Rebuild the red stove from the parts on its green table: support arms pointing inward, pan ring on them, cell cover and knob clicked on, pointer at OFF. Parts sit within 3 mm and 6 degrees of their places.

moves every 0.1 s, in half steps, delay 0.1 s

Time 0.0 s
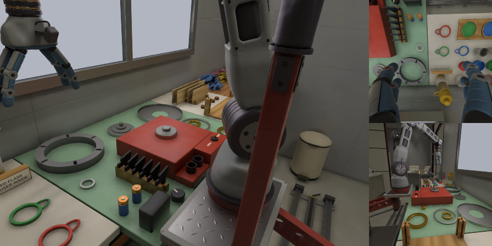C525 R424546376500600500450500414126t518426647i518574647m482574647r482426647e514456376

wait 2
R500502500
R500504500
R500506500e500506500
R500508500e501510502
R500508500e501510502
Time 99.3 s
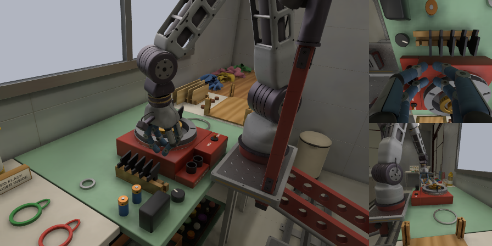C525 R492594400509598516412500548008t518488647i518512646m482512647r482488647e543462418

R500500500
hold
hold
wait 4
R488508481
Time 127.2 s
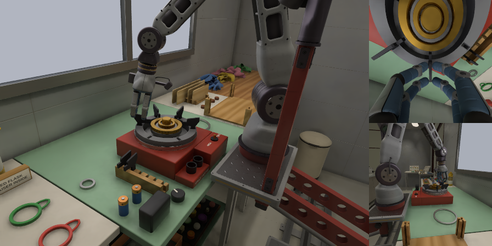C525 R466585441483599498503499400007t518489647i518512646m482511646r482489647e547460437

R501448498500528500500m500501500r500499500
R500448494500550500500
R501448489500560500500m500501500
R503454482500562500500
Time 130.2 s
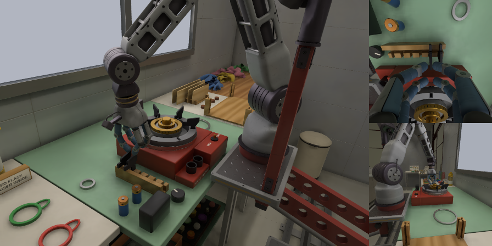C525 R469598404509598515413501549008t518488647i518512646m482512646r482488647e526471417

R498530494
R500518500
hold
hold
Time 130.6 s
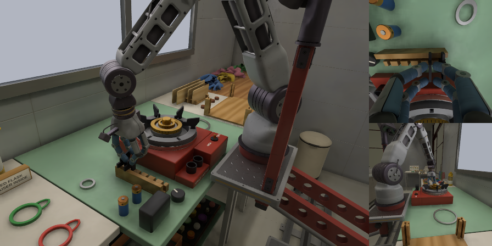C525 R468604403509598515413501549008t518488647i518512646m482512646r482488647e523472415

R500500500i500501501
Rt500502500i500500501m500500501r500502500
Rt500505500i500496501m500496501r500505500
Ri500495500
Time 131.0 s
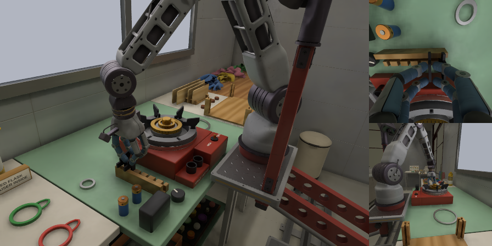C525 R468604403509599515413500549006t518490647i518511647m482511647r482489647e523472415

Rt500505500i500494500m500494500r500505500
Rt500503499i500495498m500495498r500504499
Rt500510495i500486493m500486493r500514493
Rt500516491i500477487m500478487r500522487
Rt500517491i500475486m500475486r500525486
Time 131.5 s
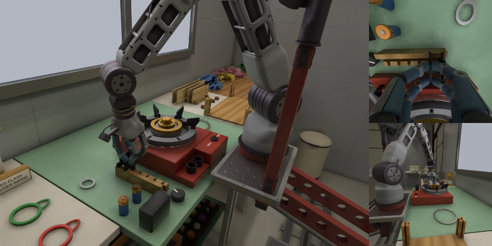C525 R468604403509599515413501549001t518492647i518509647m482509647r482492647e523472415

R500498500m500476487r500523487
R500484500
R500470500500502500500
R500454500500506500500
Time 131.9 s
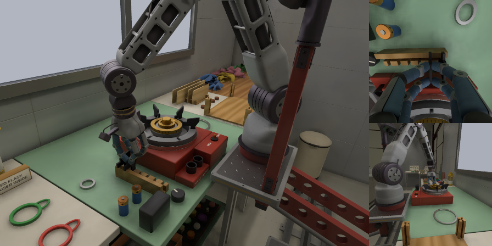C525 R468602403509599515413501549000t519492646i518509647m482508646r482492646e525471416

R502446501500514500500
R512448505501534502500
R522454510501554502500
R527458513500562500500
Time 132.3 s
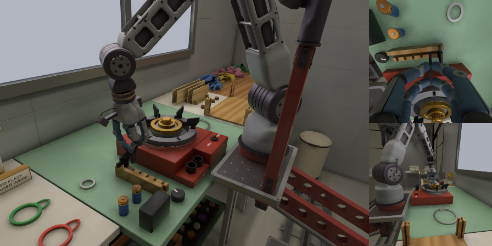C525 R470591403511599513424500564000t519492646i518509647m482508646r482492646e532467420

R529460514500562500500
R531464514500562500500
R534464515500562500500
R534464517502562499500
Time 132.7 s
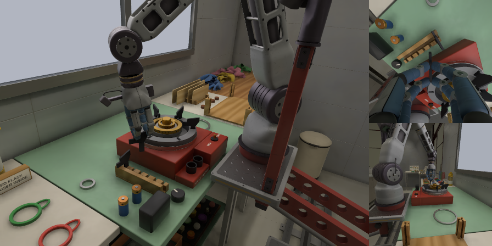C525 R476583406515599508456500590000t519492646i518509647m482508646r482492646e538464423

R536466517502562499500
R536468517500562500500
R536468517500562500500
R538470516502562499500
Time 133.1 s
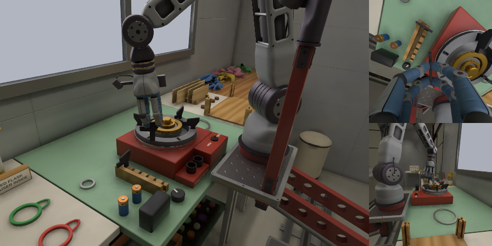C525 R485575410516599500508499600000t519492646i518509647m482508646r482492646e552459429

R541474519502562499500
R543478519500562500500
R543484519500562500500
R540502517501562498500
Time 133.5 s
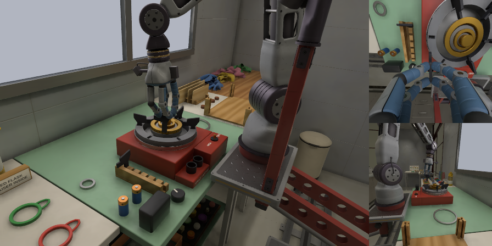C525 R494570413515599493553499585000t519492646i518509647m482508646r482492646e564457433

R536518517501562498500
R524534512501554498500
R512538505500542500500
R502528501500522500500
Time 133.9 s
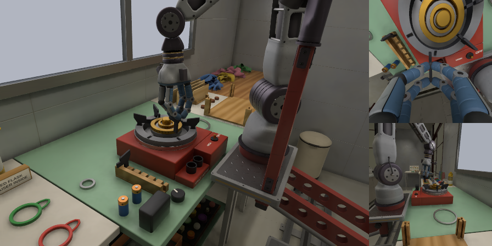C525 R500575416512599488583497555000t519492646i518509647m482508646r482492646e568456434

hold
hold
R500498500500500500500
hold
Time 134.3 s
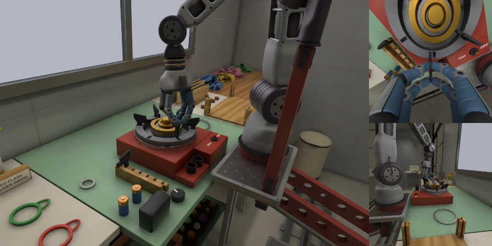C525 R500577416511599487587497550000t519492646i518509647m482508646r482492646e567456434

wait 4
R505502509
R509504516
R509506518501498502500
R506506515
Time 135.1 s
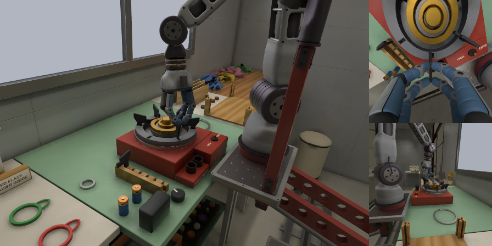C525 R502578418511599487587497550000t519492646i518509647m482508646r482492646e568456434

R504508507
R501510502
R500514500
R500516500
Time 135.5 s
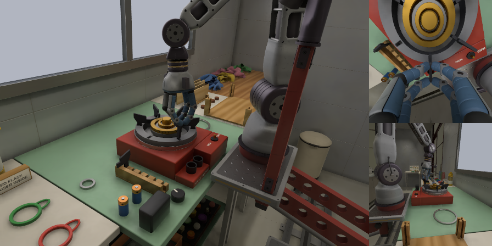C525 R502580420510599487586498551000t519492646i518509647m482508646r482492646e567456434

R500510500
hold
hold
R500510500
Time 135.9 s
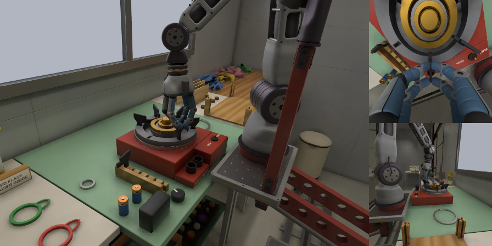C525 R502581420510599487586497550000t519492646i518509647m482508646r482492646e566456434

R500522500
R500524500
R500518500
hold
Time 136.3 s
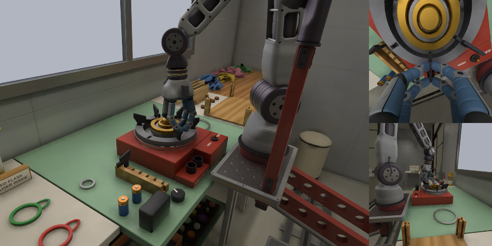C525 R502586420511599487586497550000t519492646i518509647m482508646r482492646e562457434

R500502500
R500502500
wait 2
Rt500512494i500482491m500483492r500516492
R500500500t500503499i500494498m500495498r500505498
Rt500499500i500501500m500501500r500499500
hold
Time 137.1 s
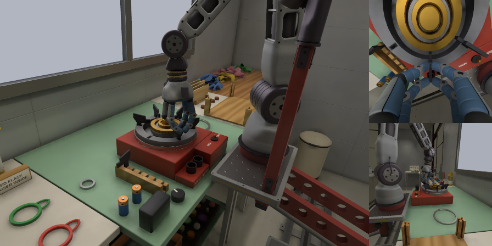C525 R502586420510599487586497550002t519492647i518509647m482509647r482491646e562457434

Rt500499500i500501500
Rm500501500r500499500
Rt500498500i500502500m500502500r500498500
R500498500t500498499i500502499
R500478500500498500500
R498460501500492500500t500499500
R484464496500470500500
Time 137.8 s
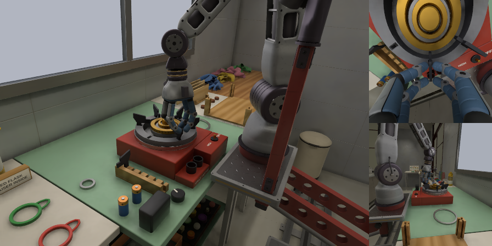C525 R502583420511599487586498552008t519488646i518512646m482512647r482489646e566456434

R469480492500450500500r500499500
R458492491500440500500
R456498492498438501500
R456504492498438499500
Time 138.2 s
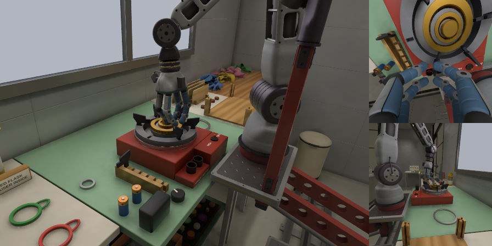C525 R497579419514599491565498576009t519488647i518513646m482512647r482488646e561457433

R458506491500440500500
R457510490500440500500
R458510491500440500500
R460512491500438500500
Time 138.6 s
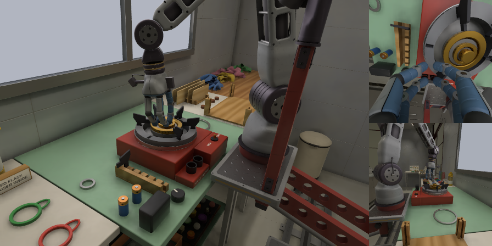C525 R486580417517598498519498598009t519488647i518513646m482512647r482488647e547460430

R460512491498438501500
R460516491498440501500
R462518492500440500500
R462520492500440500500
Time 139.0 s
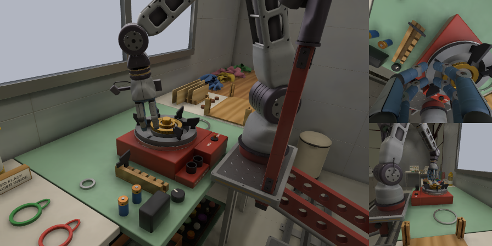C525 R478583415517598505478499598009t519488647i518513646m482512647r482488647e541462427

R464524492500440500500
R469526492500438500500
R471530494498438501500
R477534494498440501500
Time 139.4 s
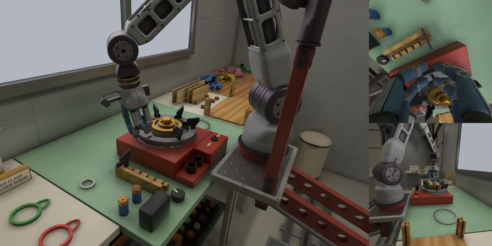C525 R470589414513598512432500573009t519488647i518513646m482512647r482488647e531466423

R484536496500444500500
R491522498500464500500
R498508499
R500500500
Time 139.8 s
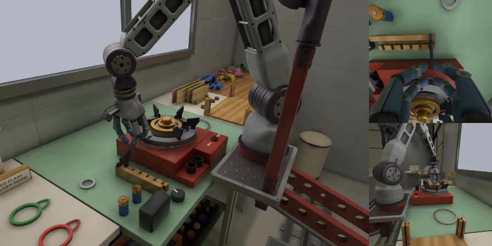C525 R467595413508599515412500547009t519488647i518513646m482512647r482488647e528468422

hold
hold
hold
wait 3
R486508481
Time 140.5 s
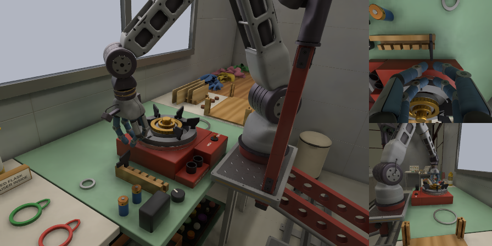C525 R467595413508599515412500548009t519488647i518513646m482512647r482488647e528468422

R475520464502502499500
R477532465
R485536477
R491534490
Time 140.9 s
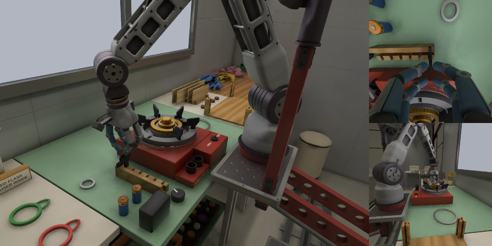C525 R463600407509598516412500548009t519488647i518513646m482512647r482488647e523472418

R497528497
R500518500
hold
hold
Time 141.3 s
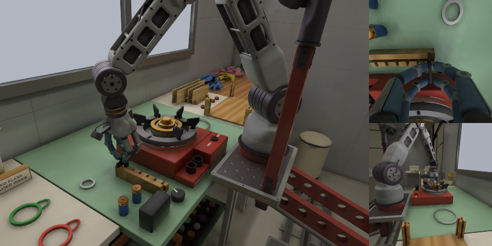C525 R462605406509598516413500548009t519488647i518513646m482512647r482488647e519475417

hold
Rt500503500i500497500m500496500r500503500
Rt500505500i500496500m500494500r500505500
Rt500505500
Rt500500499i500496500m500499499r500505500
Rt500504498i500496498m500494497r500505498
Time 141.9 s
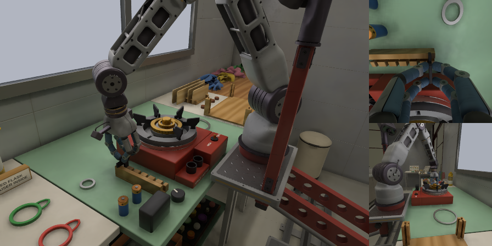C525 R462605406509598516412500548004t519491647i518510647m482510648r482490647e519474417

Rt500510495i500487494m500484492r500514493
Rt500517492i500479489m500476487r500522488
Rt500517492i500477488m500474486r500524487
R500490500
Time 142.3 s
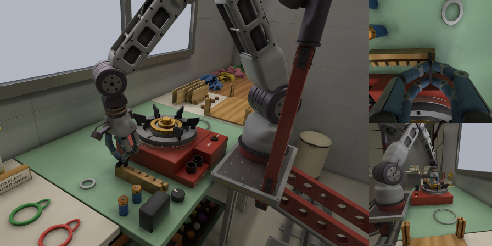C525 R462605406509598516413500548001t519492646i518509646m482508646r482492646e519475417

R500476500i500477488
R500462500500498500500
R500452500500492500500
R500454500500476500500
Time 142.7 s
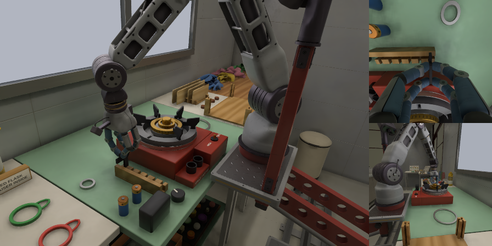C525 R462600406508598516412500548000t519493646i518509646m482508646r482492646e522473417

R502464499500454500500
R502472501500440500500
R504472501500436500500
R502472501501436502500
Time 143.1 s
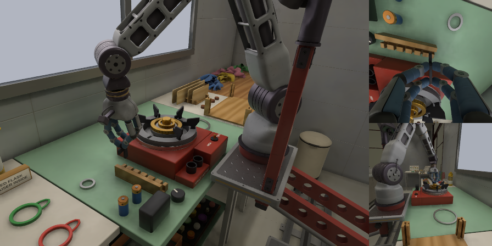C525 R462591407502598517401500513000t519493646i518509646m482508646r482492646e530468419

R504472501500436500500
R503472503500436500500
R506474505500438500500
R506474507500438500500
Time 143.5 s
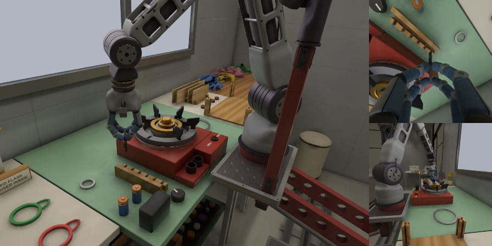C525 R463585407493598516406499465000t519493646i518509646m482508646r482492646e538464422

R506474507500436500500
R509474508500436500500
R509474508500436500500
R509476510500436500500
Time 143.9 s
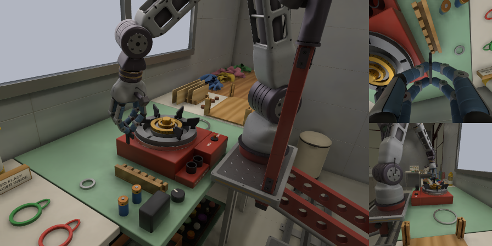C525 R464580408486598510433499426000t519493646i518509646m482508646r482492646e546461425

R510476512500436500500
R512478513500436500500
R513480515500436500500
R513484517500436500500
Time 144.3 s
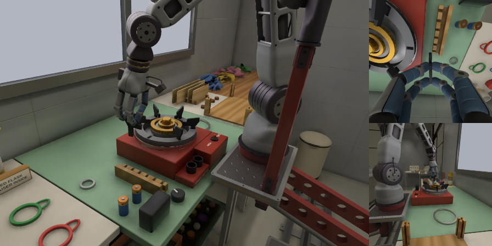C525 R466575410483598504469498405000t519493646i518509646m482508646r482492646e552459428

R518486518499436498500
R518490518499436498500
R516494520500436500500
R518498520500436500500i500477487m500476487r500524486
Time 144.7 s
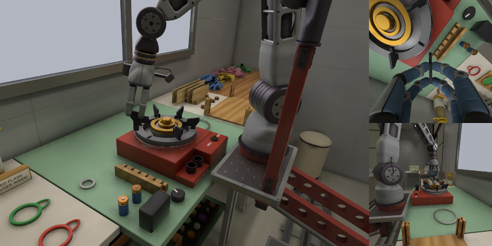C525 R470572414484598494523497403000t519493646i518509646m482508646r482492646e558457432

R518502520499436498500
R516508518499436498500
R513514517500434500500
R512520513500440500500
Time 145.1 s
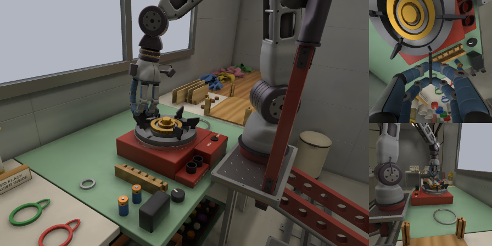C525 R474573418489598486565497424000t519493646i518509646m482508646r482492646e558458433

R507526508501450498500
R503522503502464499500
R501512502500484500500
hold
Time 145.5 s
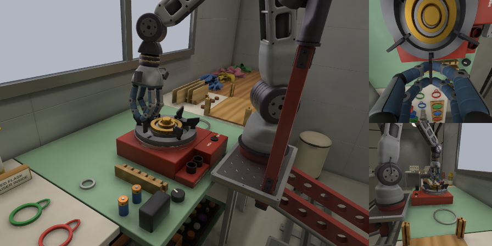C525 R475577420495599484586496448000t519493646i518509646m482508646r482492646e554458434

hold
hold
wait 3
R507502502500498500500
R516504504500496500500
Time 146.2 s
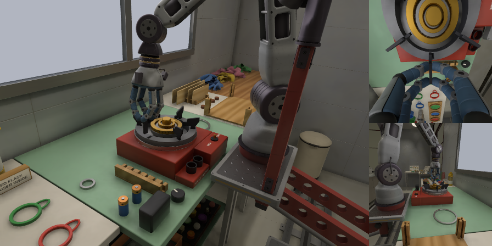C525 R475578420495599484586496450000t519493646i518509646m482508646r482492646e554458434

R516504504501496502500
R513506502501496502500
R509508502
R502510501
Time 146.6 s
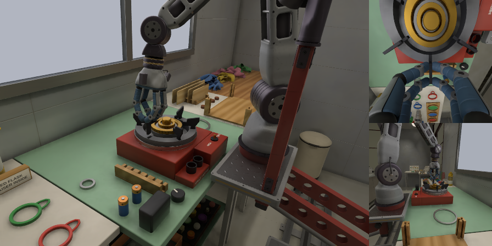C525 R478579421494598484588497452000t519493646i518509646m482508646r482492646e556458434

R498514501
R500516500
R500510500
hold
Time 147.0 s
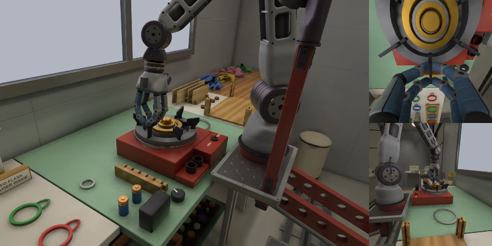C525 R478582421494599484588497452000t519493646i518509646m482508646r482492646e553458434

R500500500
hold
R500502500m500477488
R500510500
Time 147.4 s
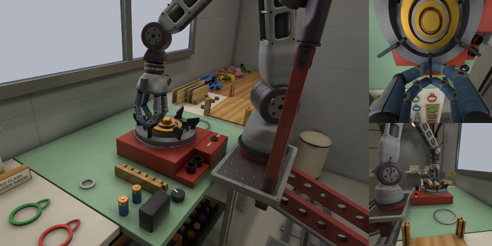C525 R478582421494598484588497452000t519493646i518509646m482508646r482492646e553458434

R502520499
R502522499
R500518500
R500510500
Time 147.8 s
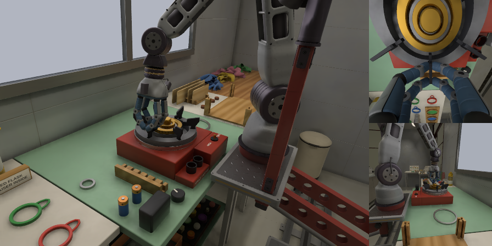C525 R478587421494598484588497452000t519493646i518509646m482508646r482492646e550459434

hold
hold
Rt500512495i500482491m500482492r500518491
Rt500504498i500494497m500494497r500507497
Rt500499500i500501500m500501500r500499500
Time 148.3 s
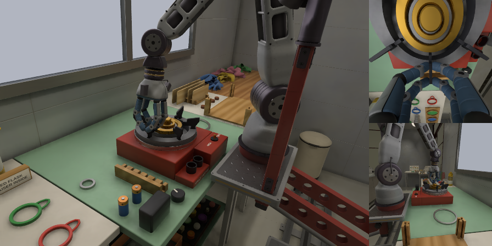C525 R478587420494599484588497452001t519492646i518509646m482508647r482492646e550459434

hold
Rt500499500
Ri500501500m500500499r500500499
Rt500497500i500503500m500502500r500498500
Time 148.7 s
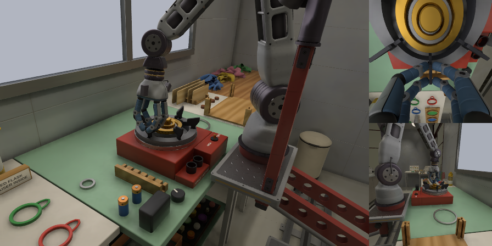C525 R479587421494599484588497452004t519490647i518511646m482510647r482490647e550459434

R500496500t500493500i500507500m500508500r500493500
R500478500t500489500i500510500m500511500r500489500
R502458506500502500500t500488500i500512501m500512500r500488500
R514450527502510499500t500489500i500513501m500512500r500488500
